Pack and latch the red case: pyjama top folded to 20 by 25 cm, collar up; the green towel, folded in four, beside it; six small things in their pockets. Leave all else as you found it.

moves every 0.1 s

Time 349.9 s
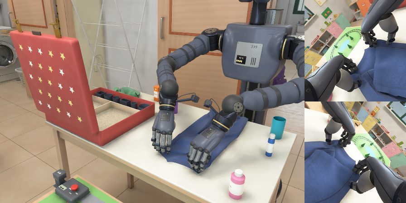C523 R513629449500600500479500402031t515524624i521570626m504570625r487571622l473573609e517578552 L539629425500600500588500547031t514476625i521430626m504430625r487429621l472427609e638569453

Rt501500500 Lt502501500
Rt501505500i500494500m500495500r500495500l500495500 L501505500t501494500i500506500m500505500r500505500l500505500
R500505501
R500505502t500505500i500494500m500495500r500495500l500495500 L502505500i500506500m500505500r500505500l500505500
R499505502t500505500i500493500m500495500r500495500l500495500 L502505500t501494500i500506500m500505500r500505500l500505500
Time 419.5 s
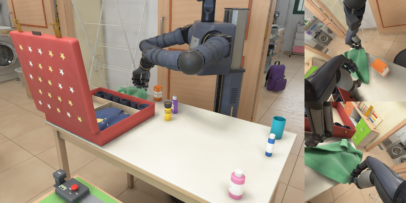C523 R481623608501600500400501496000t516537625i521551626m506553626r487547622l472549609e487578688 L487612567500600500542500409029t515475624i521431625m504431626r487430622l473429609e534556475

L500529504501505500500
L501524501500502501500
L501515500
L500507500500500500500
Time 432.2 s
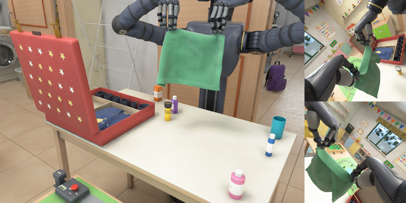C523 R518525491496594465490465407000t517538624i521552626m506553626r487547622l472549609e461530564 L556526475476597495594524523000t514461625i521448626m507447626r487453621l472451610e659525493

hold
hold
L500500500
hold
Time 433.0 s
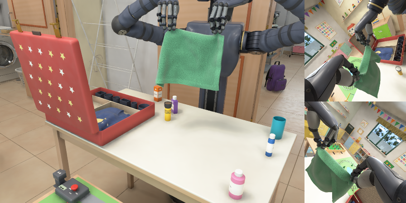C523 R518525491496594465489465407000t517538624i521552626m506553626r487547622l472549609e461530565 L555526475476597494594524523000t514461625i521448626m507447626r487453621l472451610e658525492

hold
hold
hold
hold
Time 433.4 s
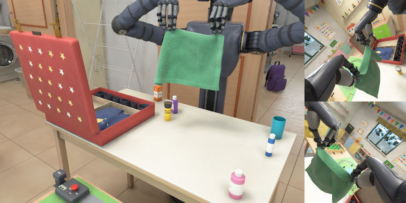C523 R518525491496594465489465407000t517538624i521552626m506553626r487547622l472549609e461530565 L555526475476597495594524522000t514461625i521448626m507447626r487453621l472451610e658525492

hold
hold
hold
hold
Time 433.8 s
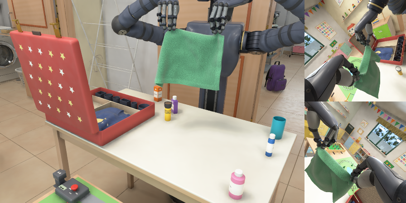C523 R518525491496594465489465407000t517538624i521552626m506553626r487547622l472549609e461530565 L555526475476597495594524522000t514461625i521448626m507447626r487453621l472451610e658525492

hold
hold
hold
hold
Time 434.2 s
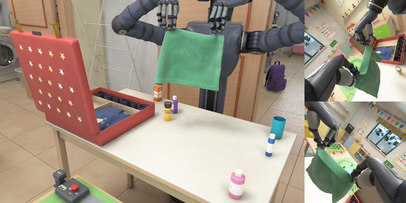C523 R518525491496594465489465407000t517538624i521552626m506553626r487547622l472549609e461530565 L555526475476597494594524523000t514461625i521448626m507447626r487453621l472451610e658525492

hold
hold
hold
hold
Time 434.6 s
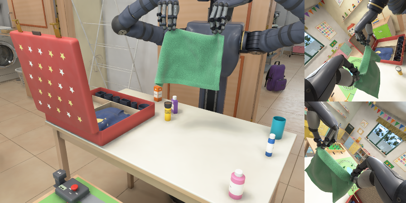C523 R518525491496594465489465407000t517538624i521552626m506553626r487547622l472549609e461530565 L555526475476597494594524523000t514461625i521448626m507447626r487453621l472451610e658525492

hold
hold
hold
hold
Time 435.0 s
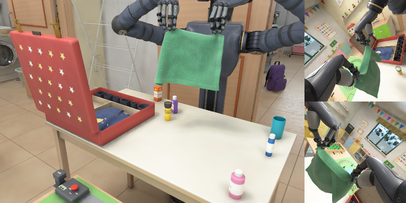C523 R518525491496594465489465407000t517538624i521552626m506553626r487547622l472549609e461530565 L555526475476597494594524523000t514461625i521448626m507447626r487453621l472451610e658525492

hold
hold
hold
hold
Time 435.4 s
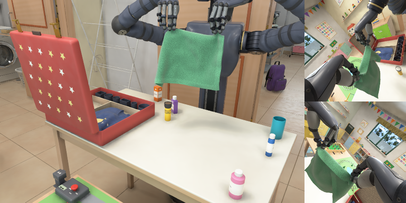C523 R518525491496594465489465407000t517538624i521552626m506553626r487547622l472549609e461530565 L555526475476597494594524523000t514461625i521448626m507447626r487453621l472451610e658525492

hold
hold
hold
hold
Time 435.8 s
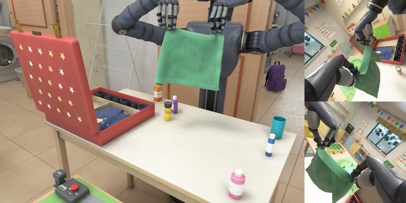C523 R518525491496594465489465407000t517538624i521552626m506553626r487547622l472549609e461530565 L555526475476597494594524523000t514461625i521448626m507447626r487453621l472451610e658525492

hold
hold
hold
hold
hold
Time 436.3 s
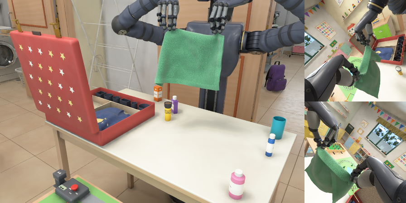C523 R518525491496594465489465407000t517538624i521552626m506553626r487547622l472549609e461530565 L555526475476597494594524523000t514461625i521448626m507447626r487453621l472451610e658525492

hold
hold
hold
R505506498501496500500 L505506498
R510514496503492500500 L511513496500499500500
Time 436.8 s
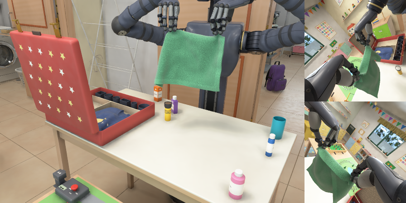C523 R519527491498594466493466406000t517538624i521552626m506553626r487547622l472549609e461531564 L557528475476597494594524523000t514461625i521448626m507447626r487453621l472451610e659525492

R514521495504489500500 L516520494
R517525494505486500500 L518525493500499500500
R516528493505485500500 L517527492500499500500
R513529493505485500500 L514528493500499500500
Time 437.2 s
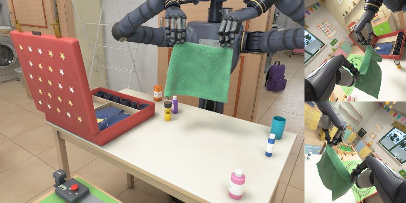C523 R526539488503596473512473404000t518538624i521552626m506553626r487547622l472549609e461538562 L564539472476597494594525524000t514461625i521448626m507447626r487453621l472451610e667532494

R510530493504488501500 L511530494500499499500
R508531494503491501500 L509531494e514512505
R508532495502493500500 L508531494500500498500
R507532495501495500500 L508532495501500498500
